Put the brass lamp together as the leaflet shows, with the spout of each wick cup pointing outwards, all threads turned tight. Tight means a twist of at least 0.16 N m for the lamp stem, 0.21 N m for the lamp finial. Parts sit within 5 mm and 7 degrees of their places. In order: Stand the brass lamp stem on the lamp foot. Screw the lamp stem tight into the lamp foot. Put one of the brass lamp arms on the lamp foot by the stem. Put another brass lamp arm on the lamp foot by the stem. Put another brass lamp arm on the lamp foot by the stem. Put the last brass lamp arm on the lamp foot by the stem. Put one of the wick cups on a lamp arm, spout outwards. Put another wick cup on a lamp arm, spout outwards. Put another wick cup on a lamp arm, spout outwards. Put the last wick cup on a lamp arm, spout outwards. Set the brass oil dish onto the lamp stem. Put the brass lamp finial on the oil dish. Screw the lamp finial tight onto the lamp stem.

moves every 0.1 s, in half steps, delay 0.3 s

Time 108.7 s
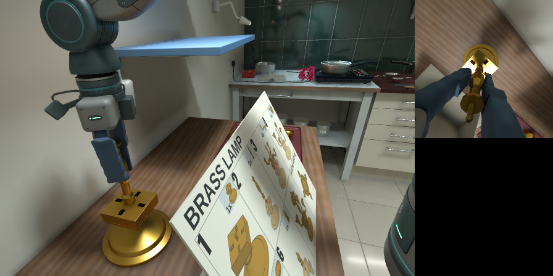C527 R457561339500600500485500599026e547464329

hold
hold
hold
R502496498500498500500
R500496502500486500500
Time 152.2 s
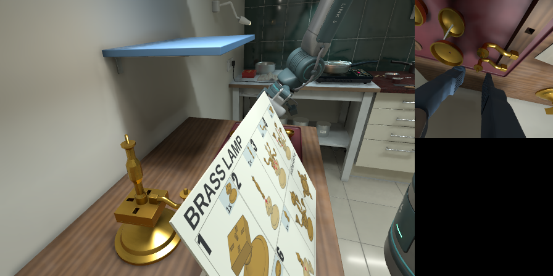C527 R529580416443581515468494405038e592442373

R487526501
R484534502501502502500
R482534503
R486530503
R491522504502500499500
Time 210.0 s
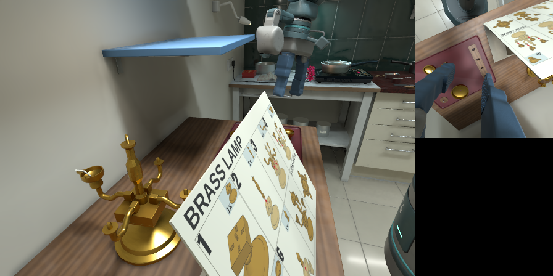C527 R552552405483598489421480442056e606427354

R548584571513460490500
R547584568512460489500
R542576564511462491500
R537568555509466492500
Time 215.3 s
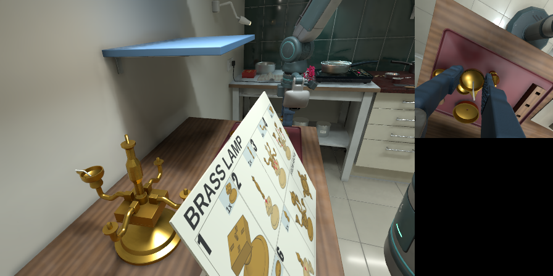C527 R566579432499600502492502400042e598441375

R456420429500442500500
R455420428500442500500
R455420425502442501500
R456422426503442499500
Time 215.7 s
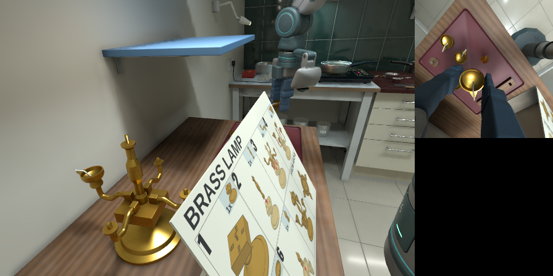C527 R556560419499600504538504408042e600432360

R456424423503442499500
R453426423503440500500
R451430419501440501500
R450438417503438500500
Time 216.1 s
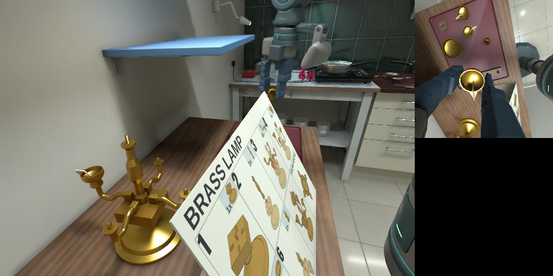C527 R548546406498600506569506428042e605425346

R448450413503438501500
R443462409503436501500
R437478409502438499500
R429492412502440500500
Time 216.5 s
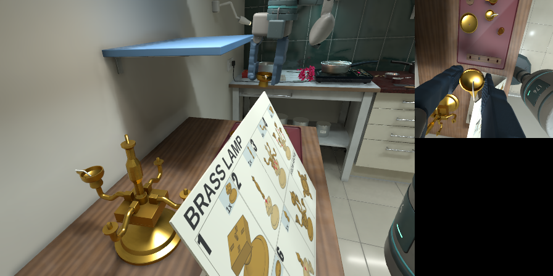C527 R538533389496600507593507464042e609422335

R422506419500442500500
R417514427500444500500
R418528430500446498500
R419540431500448498500
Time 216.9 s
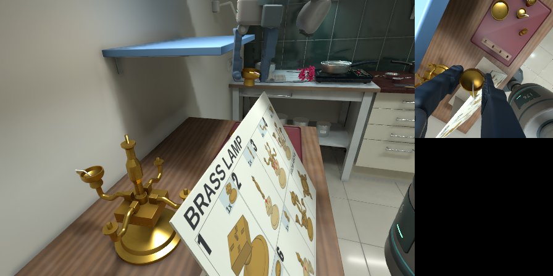C527 R525529371494600507600506507042e605422332

R428554432499450497500
R436564433499452497500
R443572433498454499500
R449574432498456499500
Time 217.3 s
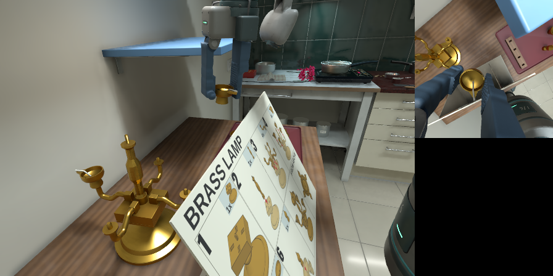C527 R508536357494600505590503544042e591427331

R457570438498458499500
R464564445499462499500
R473550456497472500500
R480536469497480500500
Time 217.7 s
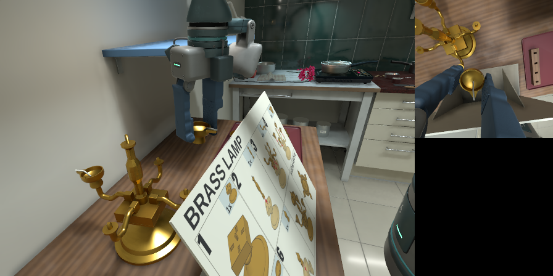C527 R497550343496600503571501571042e577434328

R490520483498488501500
R496508491
hold
R503498501500500500500
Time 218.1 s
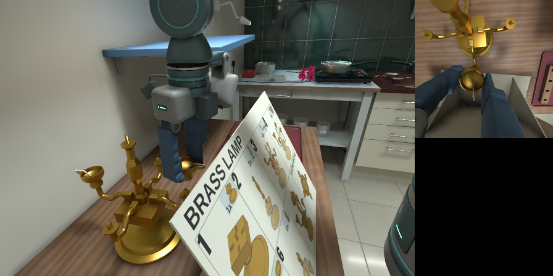C527 R491560335497600501556501583042e570439326

hold
R503498501
hold
hold
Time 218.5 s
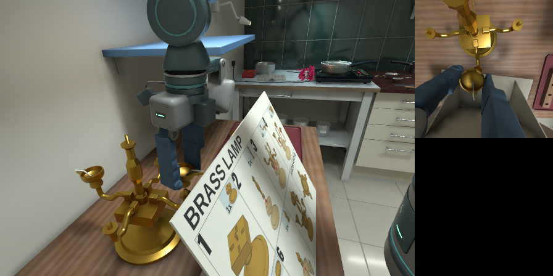C527 R491561334496600501555501584042e569439326

R504496502
R505496504
hold
hold
R504496499
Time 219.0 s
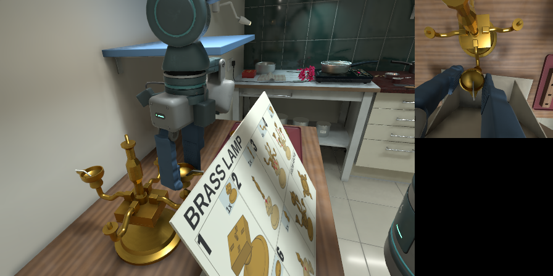C527 R491561335496600501555501584042e569439326

hold
hold
hold
hold
hold
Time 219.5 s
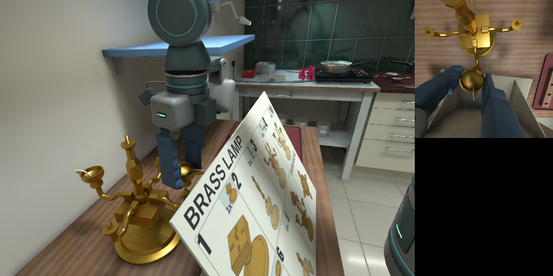C527 R491561335496600501555501584042e570439326

R503502501501498502500
R502508503
R504514502503498501500
R502516503
R503514501
R503512501
